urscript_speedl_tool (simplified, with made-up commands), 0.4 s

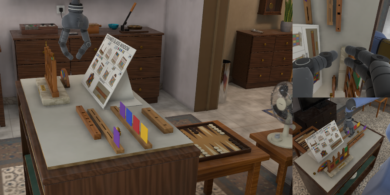R -293 353 1500, -6 100 -1, -92 -6 -39, 15, tips 0 -19 176, 15 18 178, -15 18 178. Base. Camera 610, 1 34 94, 100 -4 0

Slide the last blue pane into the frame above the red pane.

speedl(in_tool([0.184, -0.114, 0.078, 0.00, 0.00, 0.00]), a=5)
rq_move(230)
set_thumb([0.000, 0.000, 0.000])
set_index([0.000, 0.000, 0.000])
set_middle([0.000, 0.000, 0.000])
set_base([0.000, 0.000, 0.000])
